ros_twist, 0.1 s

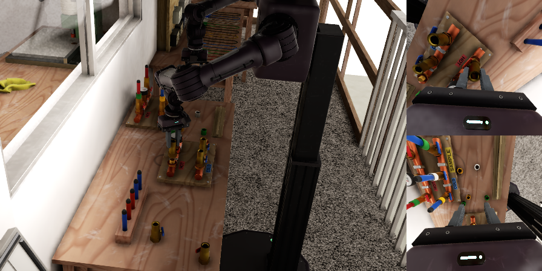R 380 -319 256, 0 0 -100, -100 -1 0, 46. L 404 89 147, 0 0 -100, 82 57 0, 26. Base. Camera 188 1592 1097, 6 -86 -51, -99 -10 6

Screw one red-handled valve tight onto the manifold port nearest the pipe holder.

right_twist: {linear: {x: 0.000, y: 0.000, z: 0.000}, angular: {x: 0.00, y: 0.00, z: 0.00}}
right_gripper: {position: 0.046}
left_twist: {linear: {x: -0.001, y: -0.002, z: -0.075}, angular: {x: 0.00, y: 0.00, z: 0.00}}
left_gripper: {position: 0.000}
cmd_vel: {linear: {x: 0.000, y: 0.000}, angular: {z: 0.00}}
